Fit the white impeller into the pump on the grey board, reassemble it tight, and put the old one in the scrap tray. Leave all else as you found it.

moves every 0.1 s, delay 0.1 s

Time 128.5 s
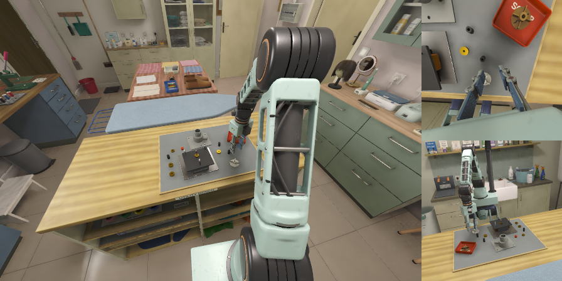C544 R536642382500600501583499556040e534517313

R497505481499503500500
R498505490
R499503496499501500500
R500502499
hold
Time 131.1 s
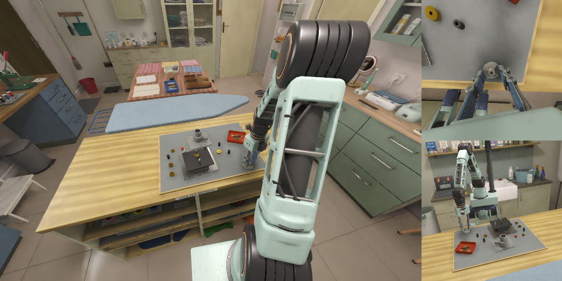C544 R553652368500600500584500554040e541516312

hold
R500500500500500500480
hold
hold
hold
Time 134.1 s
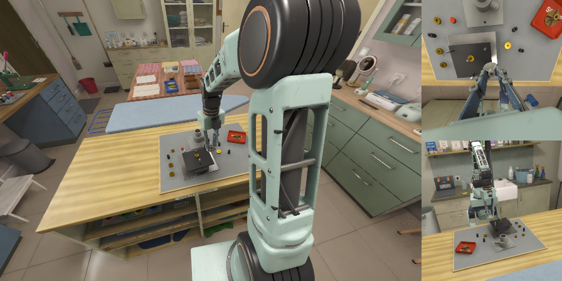C544 R500622371501600500586499552026e524508298

R465503502
R473505501
R483506501
R492506501
R497503501
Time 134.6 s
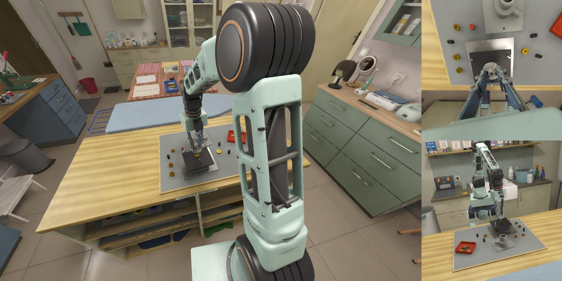C544 R485625371501600500586500551026e518511302

hold
hold
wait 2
R501502500
R501504500
R500506500
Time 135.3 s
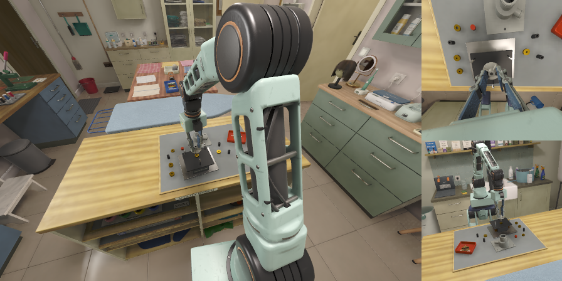C544 R485626371500600500586500551026e517512303

R500506499
R500506499
R500506500500501500500
R500507500
R500508500
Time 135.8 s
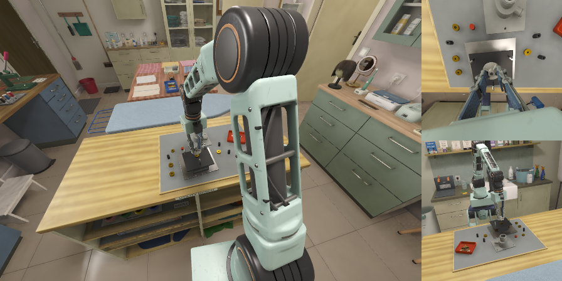C544 R485628371500600500586500551026e517512304

R500507499
R500507499
R500508499
R500508500
R500508500
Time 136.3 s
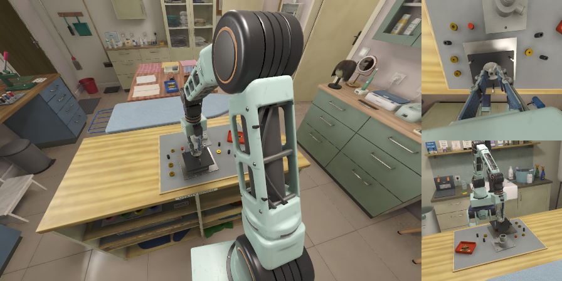C544 R485632371500600500586500551026e516513305

R500508499
R500508499
R500507500
R500507500
R500507499
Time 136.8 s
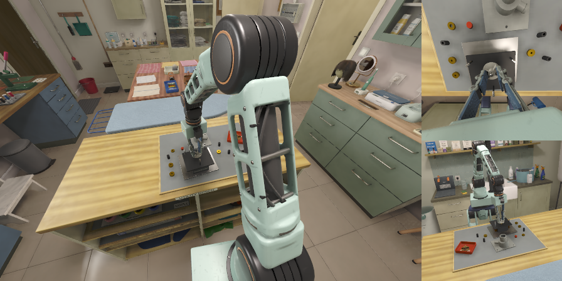C544 R485635371500600500586500551026e516514307

R500508499
R500508499
R500509500
R500511500
R500513500
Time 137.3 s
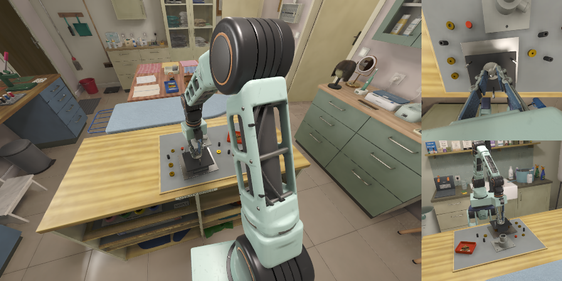C544 R485636372500600501586500551026e515515308

R499501501
R500501500
hold
hold
hold
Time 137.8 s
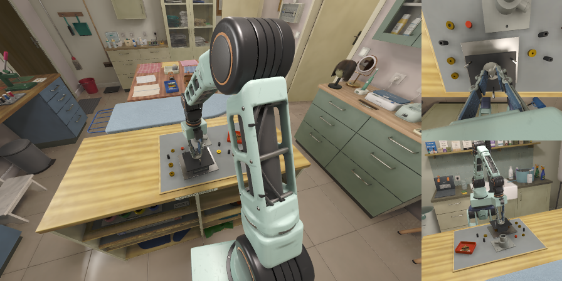C544 R485636371500600500586500551026e515515308

hold
R500501500500500500514
hold
hold
R500501499
hold
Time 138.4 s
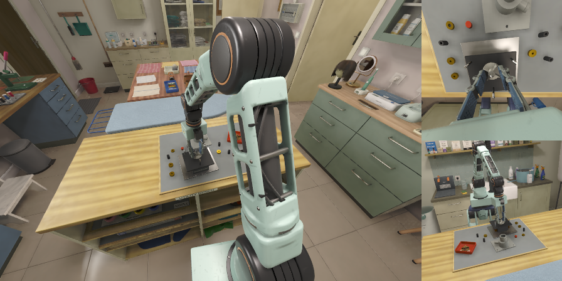C544 R485637371500600500586500551040e515515308

hold
hold
R500495500
R500488500
R500479500
R499475501
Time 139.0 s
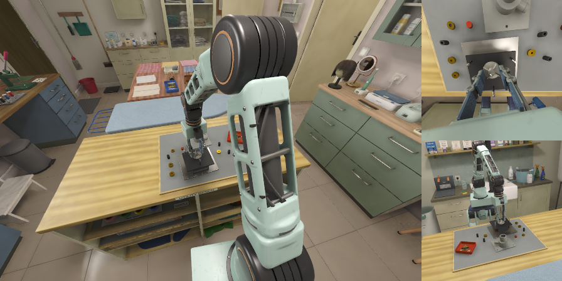C544 R485633371500600500586500551040e516513305

R495477503
R489483507499500500500
R477490513
R466496520500499500492
R458500524
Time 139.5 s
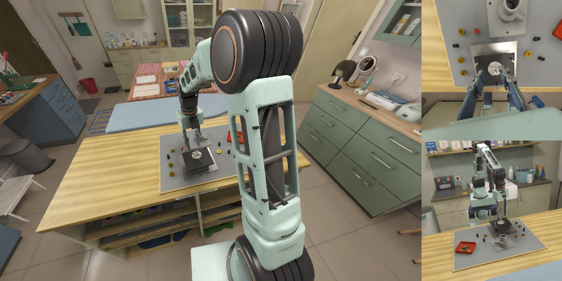C544 R477623375500600500586500551040e513515308

R455503526500500500500
R455510526
R457518525
R464528521
R473535516
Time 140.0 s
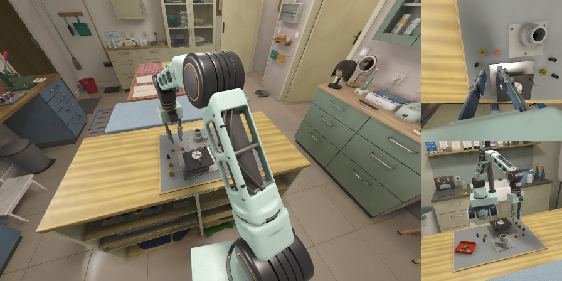C544 R456627388501600499586500551032e501528319

R484535510
R492529505
R497520502
R499513500
R500506500
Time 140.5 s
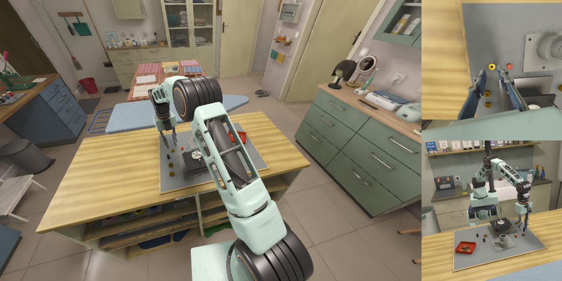C544 R447643392500600499586500551032e494541327

hold
hold
hold
R501505500
R501510500
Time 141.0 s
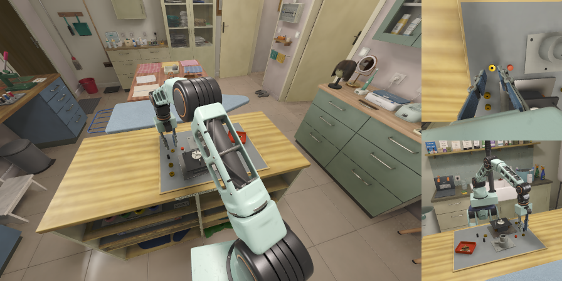C544 R447645393500600500586500551032e494541327

R501515500
R500517500
R500515500
R500510500
R500504500
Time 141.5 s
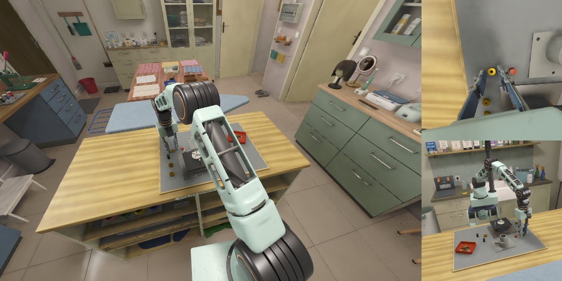C544 R448653392500600500586500551032e493544328

R500501500
hold
R500500500500500500484
hold
hold
hold
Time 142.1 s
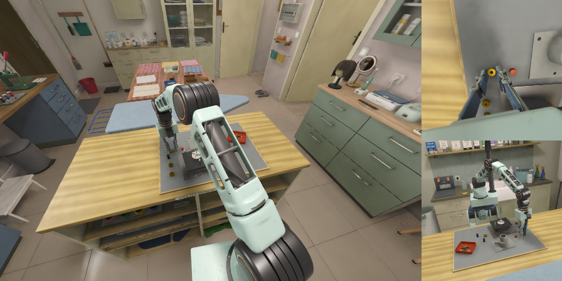C544 R448653392500600500586500551021e493544329

hold
R500500500500500500494
hold
hold
R500495500
